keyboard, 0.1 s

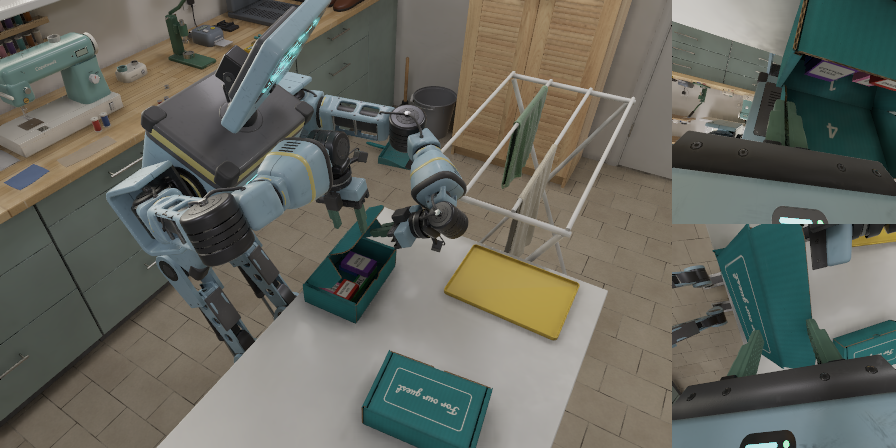R 5 776 893, 20 98 -2, 87 -19 -46, 56. L 72 887 990, -75 51 42, -48 2 -88, 2. Base. Camera 998, -2 66 76, 100 4 0

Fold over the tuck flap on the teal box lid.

R> d2 f8 s1 x1 L> x2
